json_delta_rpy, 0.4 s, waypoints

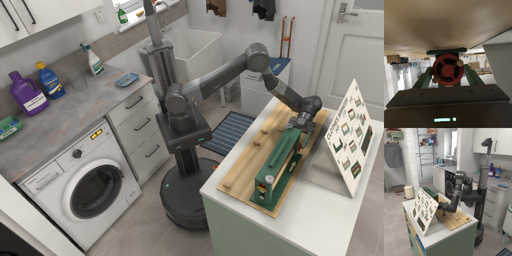R 469 411 63, 53 -78 -34, 82 57 0, 75. Base. Camera 1128 -174 937, -74 15 -66, 33 93 -15

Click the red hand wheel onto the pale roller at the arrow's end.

{"arm": {"position": {"x": -1.8, "y": 3.5, "z": 0.1}, "rotation": {"roll": 0.3, "pitch": 0.4, "yaw": 0.0}, "grip": 0.87}, "base": {"forward": -0.2, "left": 0.2, "turn_left": 0.1}}
